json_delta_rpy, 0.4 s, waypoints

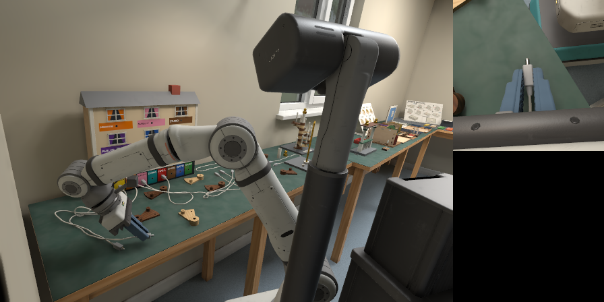R 266 401 795, 0 -61 -79, -100 1 -1, 11. Base. Camera -331 391 1246, 89 -32 -32, -31 -95 9

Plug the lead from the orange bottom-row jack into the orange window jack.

{"arm": {"position": {"x": 22.8, "y": 8.2, "z": 33.9}, "rotation": {"roll": 7.1, "pitch": 0.1, "yaw": 13.1}, "grip": 0.00}, "base": {"forward": -0.7, "left": 0.0, "turn_left": 0.0}}
